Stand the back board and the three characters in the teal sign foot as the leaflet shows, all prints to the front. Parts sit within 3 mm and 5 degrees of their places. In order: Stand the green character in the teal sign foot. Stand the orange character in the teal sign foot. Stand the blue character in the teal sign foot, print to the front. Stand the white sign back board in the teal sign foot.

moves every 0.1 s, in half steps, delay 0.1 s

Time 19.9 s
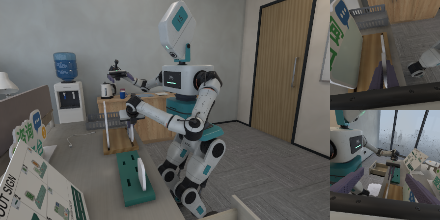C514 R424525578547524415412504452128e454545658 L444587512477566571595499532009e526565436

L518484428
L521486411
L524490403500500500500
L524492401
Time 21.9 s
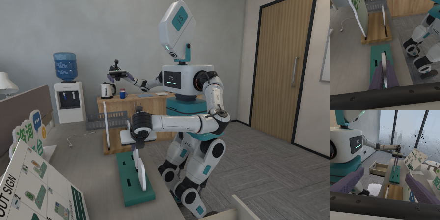C514 R424525578547524415412504452128e454545658 L461589441476566571595500532009e546553423

hold
L500506502
L500510502
L500512500
L500510500
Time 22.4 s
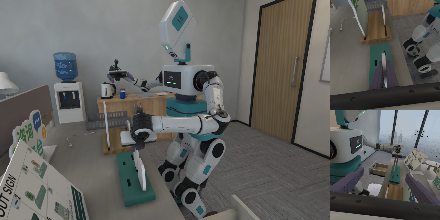C514 R424525578547524415412504452128e454545658 L461590441476566571595500532009e546553423

L500510500
L500510500
L500508500
hold
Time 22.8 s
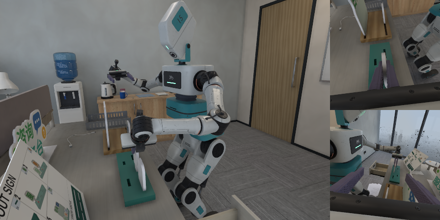C514 R424525578547524415412504452128e454545658 L461593441476566571595500532009e546554423

hold
hold
L500508500
L500514500
L500516500
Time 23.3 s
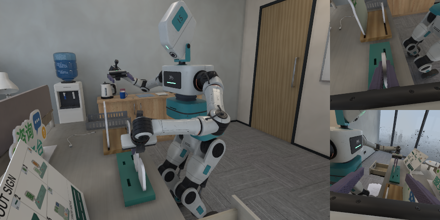C514 R424525578547524415412504452128e454545658 L461594441476566571595500532009e546555423

L500512500
L500506500
L500502500
hold
hold
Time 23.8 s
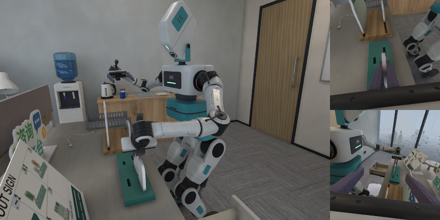C514 R424525578547524415412504452128e454545658 L461596441476566571595500532009e546555424

L500502500500500500522
hold
hold
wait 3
L500488502500500500523
